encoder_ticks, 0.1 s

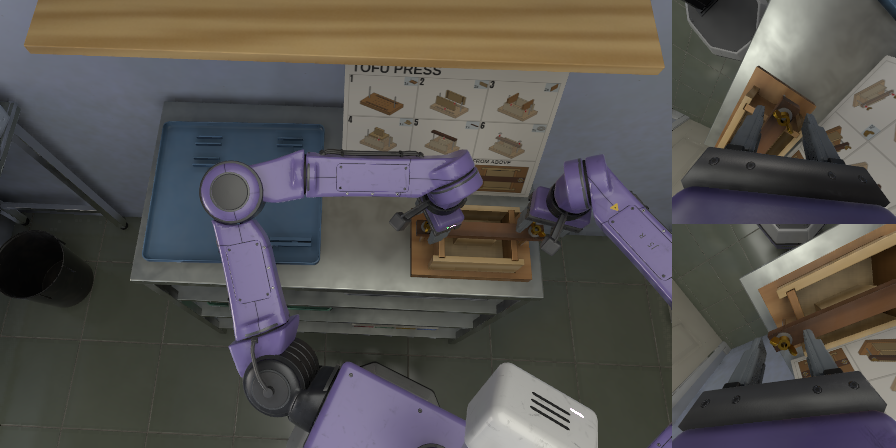R joints 126 16 59 82 99 93 -166, 531 -54 128, 0 0 -100, -18 98 0, 54. L joints 120 44 73 111 78 106 167, 446 139 129, 0 0 -100, 68 73 0, 54. Torso joints 668. Base. Camera 64 145 1048, 31 16 -94, 44 -90 -1
3479,2231,2716,2984,3180,3111,163,54,3419,2545,2883,3310,2940,3252,3950,54,668,0,0,2048

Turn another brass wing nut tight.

3478,2230,2716,2983,3180,3111,157,54,3418,2544,2883,3309,2940,3252,3954,54,668,0,0,2048
